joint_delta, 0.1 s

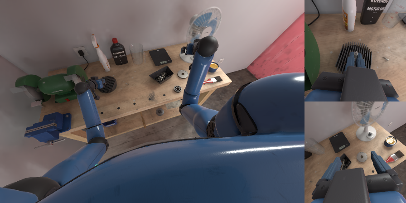R joints 23 27 133 0 -110 0, 553 -416 1178, 71 -30 -64, -39 -92 0, 94. L joints 2 19 96 20 -68 -24, 696 170 969, 72 -29 -63, -37 -93 0, 11. Torso joints 678. Camera 92 -21 1585, 46 -15 -88, -32 -95 0

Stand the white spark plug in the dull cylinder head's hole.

L500497496501506497490
